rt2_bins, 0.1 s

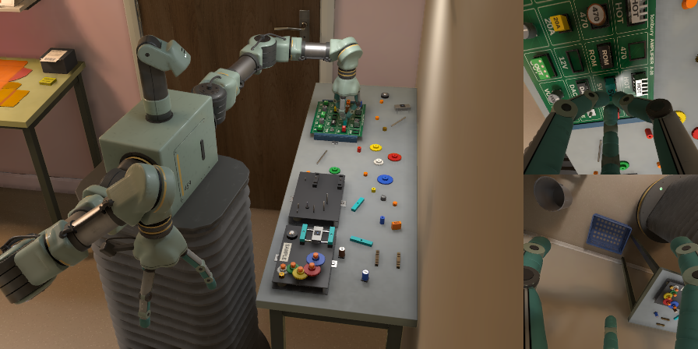R 285 -443 321, 0 0 -100, 0 100 0, 142, tips 0 -82 147, 71 41 147, -71 41 147. L 310 696 65, 0 -1 -100, 85 53 -1, 6, tips 0 11 147, 9 -5 147, -10 -6 147. Base. Camera 788 -1107 1164, -33 74 -59, 92 38 -4

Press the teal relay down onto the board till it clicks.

0 128 128 128 128 128 128 0 128 128 128 128 128 128 128 128 128 128 129 127 128 128 128 255 128 128 128 127 129 128 129 129 128 128 128 128
